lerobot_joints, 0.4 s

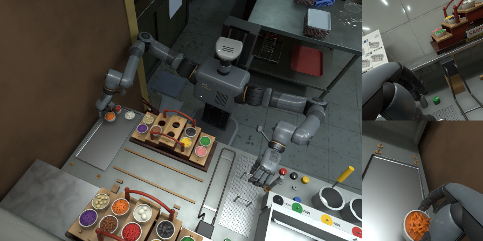R joints 125 112 -117 116 85 -62 55, 554 -432 848, 4 16 -99, 92 -39 -2, 33, tips 17 11 123, 26 78 125, 6 44 66, -13 41 59. L joints 130 118 -105 108 -88 50 -145, 552 345 980, 44 -19 -88, -89 -21 -41, 36, tips 17 -20 124, 26 -73 125, 6 -73 125, -15 -73 121. Torso joints 347. Base. Camera 980 220 1869, -49 -25 -84, -49 87 3
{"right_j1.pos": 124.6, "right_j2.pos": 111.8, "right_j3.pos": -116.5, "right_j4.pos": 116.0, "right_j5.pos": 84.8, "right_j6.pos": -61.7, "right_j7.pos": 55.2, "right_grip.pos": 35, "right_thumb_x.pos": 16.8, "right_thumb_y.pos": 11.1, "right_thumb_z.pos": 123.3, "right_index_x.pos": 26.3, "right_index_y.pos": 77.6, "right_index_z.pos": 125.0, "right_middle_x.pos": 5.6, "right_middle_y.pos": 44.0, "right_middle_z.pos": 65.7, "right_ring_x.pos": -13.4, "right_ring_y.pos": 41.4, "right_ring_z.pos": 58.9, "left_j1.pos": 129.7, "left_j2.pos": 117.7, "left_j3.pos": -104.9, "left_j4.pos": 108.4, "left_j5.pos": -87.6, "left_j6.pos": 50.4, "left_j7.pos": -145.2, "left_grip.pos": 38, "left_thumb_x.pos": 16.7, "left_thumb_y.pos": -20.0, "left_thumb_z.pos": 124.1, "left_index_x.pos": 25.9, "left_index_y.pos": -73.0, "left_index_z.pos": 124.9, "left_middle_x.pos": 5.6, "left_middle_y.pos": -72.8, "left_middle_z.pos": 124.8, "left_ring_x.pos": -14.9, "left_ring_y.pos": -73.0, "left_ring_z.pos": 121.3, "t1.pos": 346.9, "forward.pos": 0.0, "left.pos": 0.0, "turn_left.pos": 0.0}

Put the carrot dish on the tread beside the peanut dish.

{"right_j1.pos": 126.7, "right_j2.pos": 111.6, "right_j3.pos": -111.7, "right_j4.pos": 119.9, "right_j5.pos": 93.5, "right_j6.pos": -63.3, "right_j7.pos": 45.1, "right_grip.pos": 19, "right_thumb_x.pos": 18.0, "right_thumb_y.pos": 18.3, "right_thumb_z.pos": 122.9, "right_index_x.pos": 25.4, "right_index_y.pos": 71.0, "right_index_z.pos": 124.2, "right_middle_x.pos": 5.6, "right_middle_y.pos": 43.9, "right_middle_z.pos": 65.5, "right_ring_x.pos": -13.2, "right_ring_y.pos": 41.4, "right_ring_z.pos": 58.7, "left_j1.pos": 129.7, "left_j2.pos": 117.7, "left_j3.pos": -104.9, "left_j4.pos": 108.4, "left_j5.pos": -87.6, "left_j6.pos": 50.4, "left_j7.pos": -145.2, "left_grip.pos": 38, "left_thumb_x.pos": 16.8, "left_thumb_y.pos": -20.1, "left_thumb_z.pos": 124.1, "left_index_x.pos": 25.6, "left_index_y.pos": -73.5, "left_index_z.pos": 124.9, "left_middle_x.pos": 5.6, "left_middle_y.pos": -72.9, "left_middle_z.pos": 124.8, "left_ring_x.pos": -15.1, "left_ring_y.pos": -72.8, "left_ring_z.pos": 121.4, "t1.pos": 346.9, "forward.pos": 0.0, "left.pos": 0.1, "turn_left.pos": 0.0}
